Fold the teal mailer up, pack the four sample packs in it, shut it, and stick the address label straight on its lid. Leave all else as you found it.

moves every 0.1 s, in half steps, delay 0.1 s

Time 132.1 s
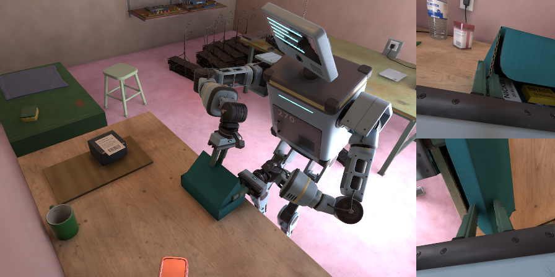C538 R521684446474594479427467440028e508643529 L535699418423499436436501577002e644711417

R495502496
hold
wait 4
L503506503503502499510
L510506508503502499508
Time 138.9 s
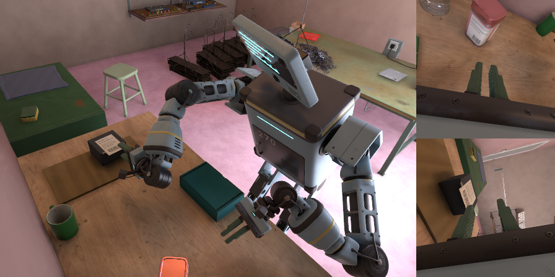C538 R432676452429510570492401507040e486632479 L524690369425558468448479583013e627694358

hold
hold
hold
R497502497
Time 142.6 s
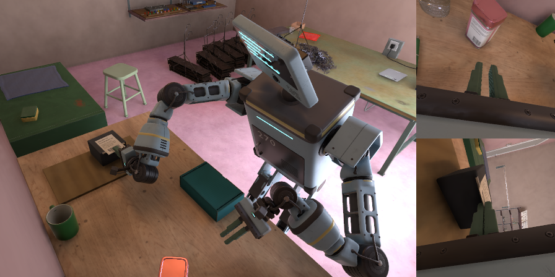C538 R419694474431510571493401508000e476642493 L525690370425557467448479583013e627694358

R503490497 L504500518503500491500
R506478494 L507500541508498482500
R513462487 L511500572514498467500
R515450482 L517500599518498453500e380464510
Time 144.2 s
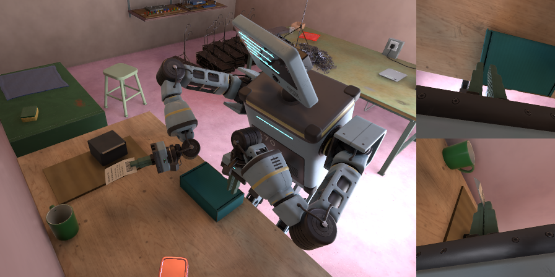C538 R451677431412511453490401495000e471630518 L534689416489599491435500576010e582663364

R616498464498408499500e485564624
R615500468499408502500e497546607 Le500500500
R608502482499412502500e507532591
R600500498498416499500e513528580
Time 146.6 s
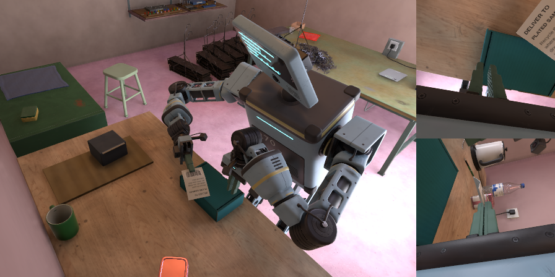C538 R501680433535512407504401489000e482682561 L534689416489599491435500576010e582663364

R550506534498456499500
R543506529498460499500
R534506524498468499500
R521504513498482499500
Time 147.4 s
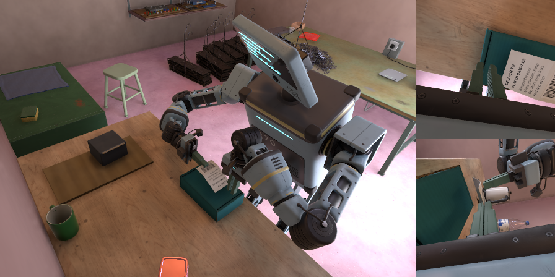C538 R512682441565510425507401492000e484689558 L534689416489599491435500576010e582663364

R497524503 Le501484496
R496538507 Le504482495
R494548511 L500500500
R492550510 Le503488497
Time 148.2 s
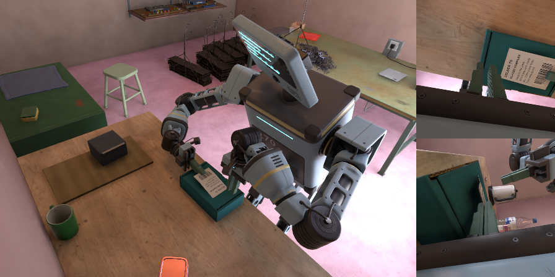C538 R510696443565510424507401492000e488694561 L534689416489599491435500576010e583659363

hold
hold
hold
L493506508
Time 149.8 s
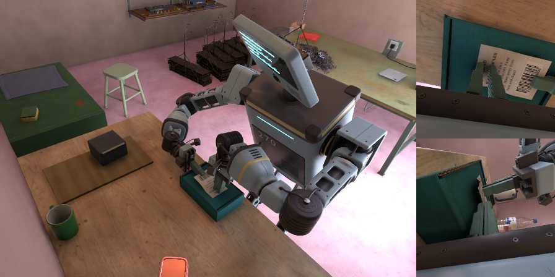C538 R510697444564511424508401493000e489694561 L523703429489599491435500576010e573655371

hold
hold
R498500499 L499516502
R498498499 L499514502
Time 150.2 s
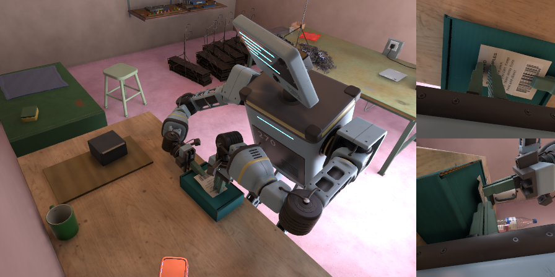C538 R510697444564510424508401493000e489694561 L523703429489599491435500576010e573655371

R498494499 L499510502
R497494501503500497510
R494494506 L499508502
R487494513501500498511
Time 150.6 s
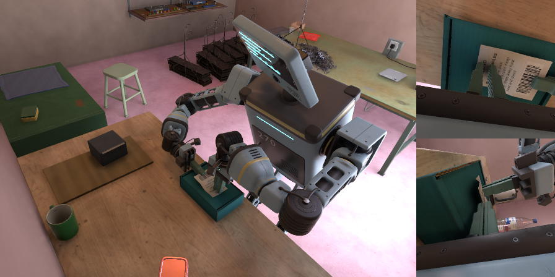C538 R510696444564511424507401492009e488693562 L523703429490599491435500576010e572655371

R476496526 L500506500
R465496539 L500504500
R454486554 L496496505
R447476562500500500509 L490488511
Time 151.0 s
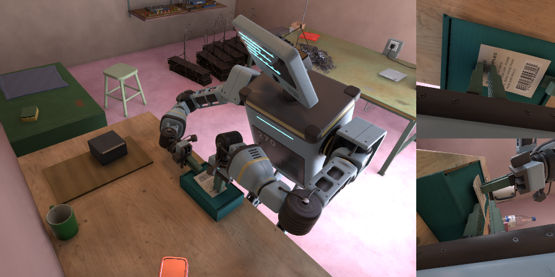C538 R504695450564510424507401492014e489689568 L523703429490599491435500576010e572655372

R441464568 L480482523
R440456570500500500517 L474486531
R442454569 L475500529
R447458562500498500519 L482512521
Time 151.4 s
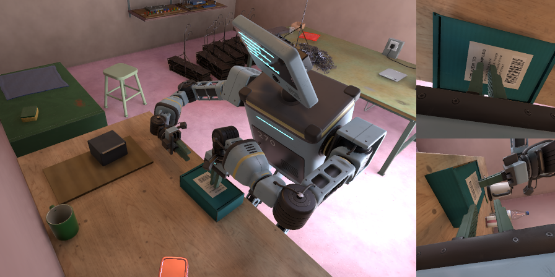C538 R491687465564511424507401492040e490677577 L519701434490599491435500576010e567653377

R459468545 L490520511
R473478529500500500506 L497518503
R487490514 L500506500
L497494503
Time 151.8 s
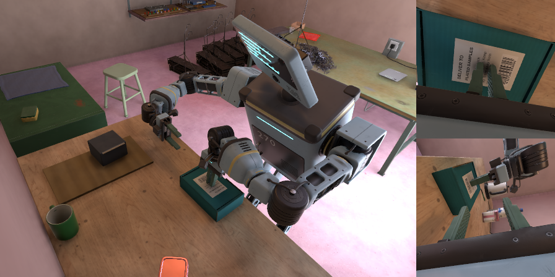C538 R484680474564511424508401492060e490671580 L517703437489599491435500576010e566655379

R500502500 L489486513
L481482523
L475490529
L474502531e478492533
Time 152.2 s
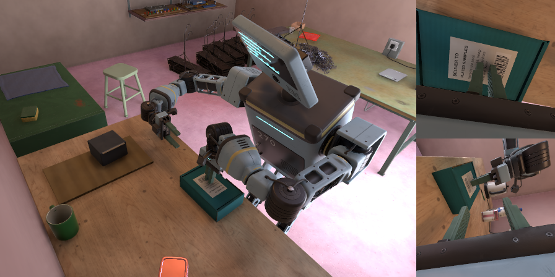C538 R483680474564511424507401492060e490671580 L514701440490599491435500576010e563653383

L482514521
L490518509
L497514501
L500502500
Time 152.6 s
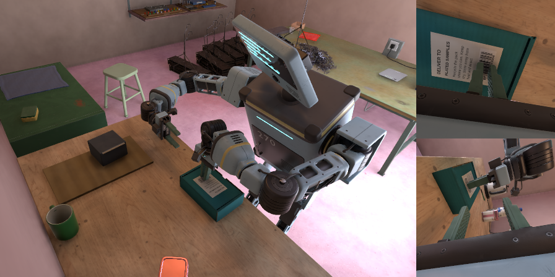C538 R483680474564511424507401492060e490671580 L510703444490599491435500576010e561654386

L500486500
L503470497
L513454486
L526448469500500500503
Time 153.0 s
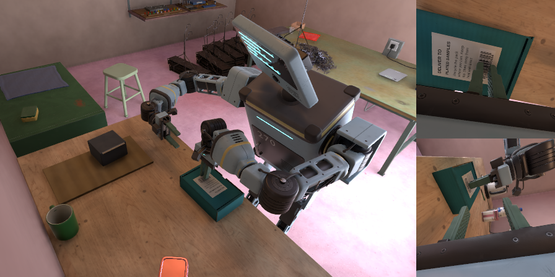C538 R483680474564511424507401492060e490671580 L511699443490599491435500576010e561651385

L542452445499500502500e540468446
L558458425497500501511e558452431
L567460415e573454424
L570462412500500500511e580472426
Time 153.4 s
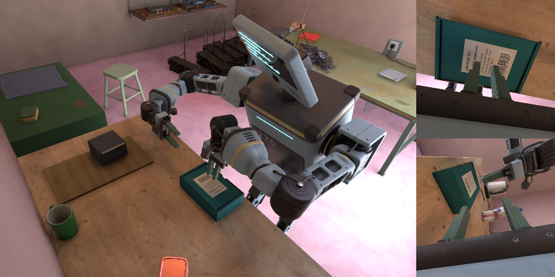C538 R483681474564511424507401492060e490671580 L521689430488599490435500576023e573642371

L571464410e588486429
L571466410497500501511e592490434
L567466415e593490443
L563470422498500499515e594480454
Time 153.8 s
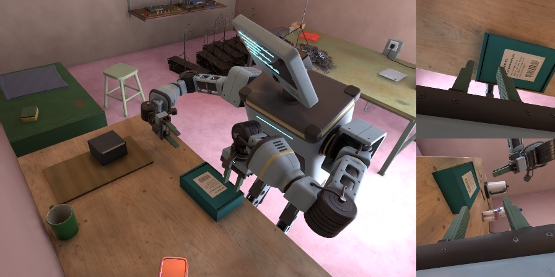C538 R483681474564511424507401492060e490671580 L536681411487599489435500576045e593640357

L546476440
L530486462
L513492481
hold
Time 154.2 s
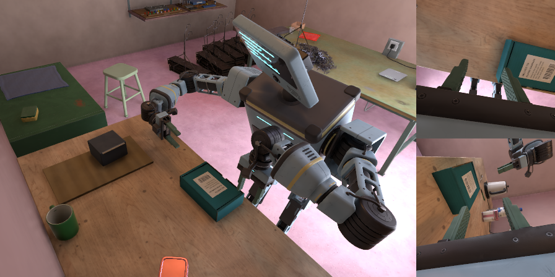C538 R484680474564511424507401492060e490671580 L545677400487599489435500576060e605638352

L500500500
hold
hold
hold
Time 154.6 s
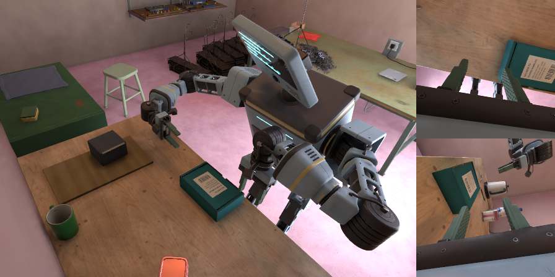C538 R483680474564511424507401492060e490671580 L545677400487599489435500576060e604638352

hold
hold
hold
hold
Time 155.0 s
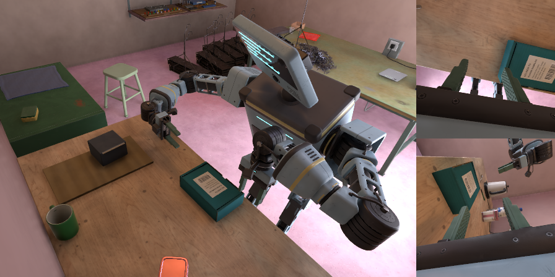C538 R483680474564511424507401492060e490671580 L545677400487599489435501576060e604638352

done
